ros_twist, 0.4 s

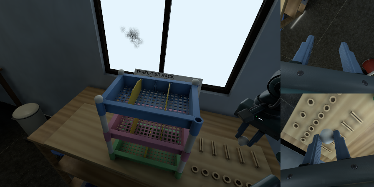R 229 -439 292, 0 0 -100, 98 20 0, 25. L 401 303 392, 1 0 -100, -94 35 -1, 50. Base. Head -22 37. Camera 110 -32 664, 75 -29 -60, -37 -93 0

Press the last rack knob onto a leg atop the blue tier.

right_twist: {linear: {x: 0.083, y: 0.122, z: 0.176}, angular: {x: 0.01, y: 0.01, z: -0.11}}
right_gripper: {position: 0.000}
left_twist: {linear: {x: 0.000, y: 0.000, z: 0.000}, angular: {x: 0.00, y: 0.00, z: 0.00}}
left_gripper: {position: 0.050}
cmd_vel: {linear: {x: 0.000, y: 0.000}, angular: {z: 0.000}}
head: {pan: 0.00, tilt: 0.00}
